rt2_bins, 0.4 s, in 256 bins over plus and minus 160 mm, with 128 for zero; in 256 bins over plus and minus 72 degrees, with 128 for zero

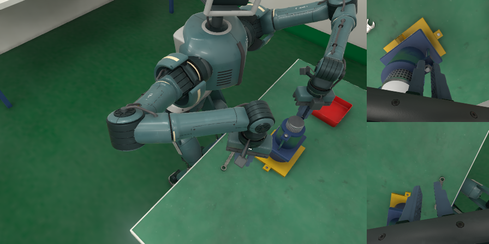R 361 -273 231, 0 1 -100, -87 -49 0, 21. L 405 48 191, 0 -1 -100, 74 67 0, 12. Base. Camera 488 -670 912, -41 45 -79, 74 68 0

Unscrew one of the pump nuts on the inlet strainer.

0 128 128 128 128 128 128 205 128 128 128 129 128 217 255 128 128 128
